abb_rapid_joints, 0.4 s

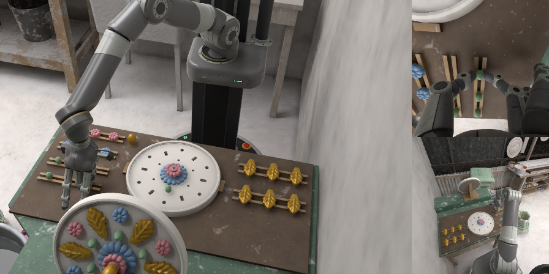R joints 37 51 8 78 -25 60 -39, 620 -339 818, 0 0 -100, 100 -5 0, 14, tips 0 -21 175, 30 115 165, 0 17 177, -30 112 167. Torso joints 714. Camera 1484 138 1959, -70 -8 -70, -16 99 4
MoveAbsJ [36.5,51.2,8.5,78.3,-24.5,59.7,-39.0], vmax, fine, tool0;
g_MoveTo 14.4;
Set_thumb [0.0,-20.8,175.4];
Set_index [30.3,115.2,164.6];
Set_middle [0.0,16.9,177.3];
Set_ring [-30.3,111.9,167.4];
Set_torso [713.9];

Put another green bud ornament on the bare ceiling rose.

MoveAbsJ [36.4,46.6,9.1,80.5,-25.2,62.6,-41.3], vmax, fine, tool0;
g_MoveTo 0.5;
Set_thumb [0.0,-10.9,172.4];
Set_index [30.3,102.5,173.1];
Set_middle [0.0,4.0,172.4];
Set_ring [-30.3,100.7,174.2];
